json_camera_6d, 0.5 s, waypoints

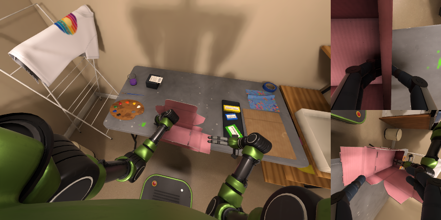R 295 191 759, -78 7 62, -60 -34 -72, 90, tips 0 -55 146, 12 52 147, -12 52 147. L -35 134 958, -3 53 85, -92 -35 19, 3, tips 0 10 142, 12 -12 144, -12 -9 144. Base. Camera 1650, 0 -55 -83
{"right": {"position": [0.295, 0.191, 0.759], "rotation": [-0.165, 0.937, -0.309, -0.605, -0.344, -0.718], "gripper": 0.090, "thumb": [0.000, -0.055, 0.146], "index": [0.012, 0.052, 0.147], "middle": [-0.012, 0.052, 0.147]}, "left": {"position": [-0.035, 0.134, 0.958], "rotation": [-0.398, 0.775, -0.492, -0.917, -0.352, 0.187], "gripper": 0.003, "thumb": [0.000, 0.010, 0.142], "index": [0.012, -0.012, 0.144], "middle": [-0.012, -0.009, 0.144]}, "base": [0.000, 0.000, 0.000]}

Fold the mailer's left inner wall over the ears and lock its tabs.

{"right": {"position": [0.295, 0.191, 0.760], "rotation": [-0.165, 0.937, -0.308, -0.606, -0.343, -0.718], "gripper": 0.090, "thumb": [0.000, -0.054, 0.145], "index": [0.012, 0.052, 0.147], "middle": [-0.012, 0.052, 0.146]}, "left": {"position": [-0.035, 0.136, 0.956], "rotation": [-0.399, 0.774, -0.492, -0.916, -0.355, 0.185], "gripper": 0.000, "thumb": [0.000, -0.011, 0.131], "index": [0.012, 0.009, 0.134], "middle": [-0.012, 0.010, 0.134]}, "base": [0.000, 0.000, 0.000]}
